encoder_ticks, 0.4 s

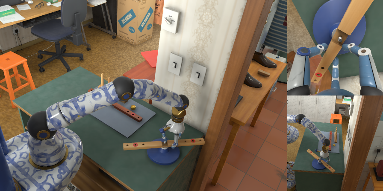R joints 35 62 7 62 -10 59 -70, 560 -317 69, -6 -1 -100, 72 69 -5, 43, tips 0 -31 146, 24 15 146, -24 16 146. Torso joints 580. Base. Camera -348 -728 1114, 65 44 -61, 61 -79 8
2450,2750,2132,2754,1936,2724,1247,43,0,-31,146,24,15,146,-24,16,146,580,0,0,2048

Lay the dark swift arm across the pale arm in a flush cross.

2453,2719,2137,2767,1935,2740,1234,52,0,-34,146,29,17,147,-29,17,147,580,0,0,2048
